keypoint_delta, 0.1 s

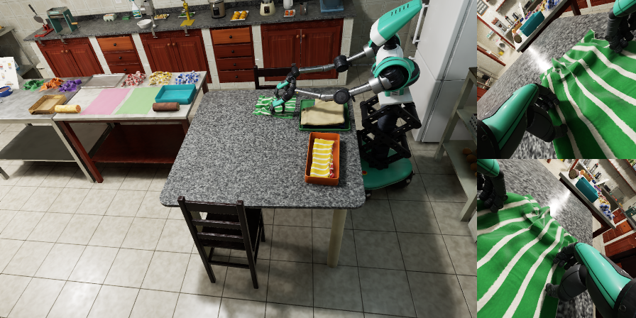R 169 1307 2072, 0 100 0, -99 0 12, 44, tips 15 17 124, 21 76 125, 4 76 125, -12 77 122, -27 80 109. L 123 1307 1875, 0 100 0, 94 0 -33, 44, tips 15 -17 125, 21 -76 125, 4 -76 125, -13 -77 122, -27 -79 109. Base. Camera 2109, -9 68 73, 99 13 0

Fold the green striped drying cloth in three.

R500502500503501499495500500t500500500i500500500m500500500r500500500l500500500 L500502500504501500495501502t500500500i500500500m500500500r500500500l500499500 B500500500
